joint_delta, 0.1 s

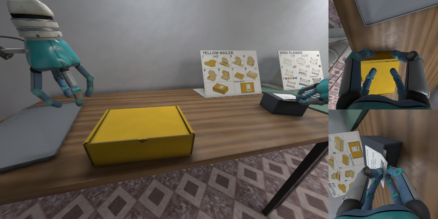R joints 27 98 -58 95 -139 16 113, 482 -639 868, 72 -18 -67, -29 79 -53, 0, tips 0 -6 121, 7 0 122, 0 6 122, -10 0 122. L joints 76 47 -63 104 -101 92 112, 476 161 934, 13 -1 -99, 73 68 9, 52, tips 0 33 123, 33 0 123, 0 -32 123, -33 0 123. Torso joints 416. Base. Head -11 27. Camera 167 -17 1037, 88 -16 -45, -18 -98 0

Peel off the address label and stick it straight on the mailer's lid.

R506503491502515503487500t500514491i477500484m500478484r523500484 L501500500500500500501500t500500500i501500500m500500500r500500500 B500500500
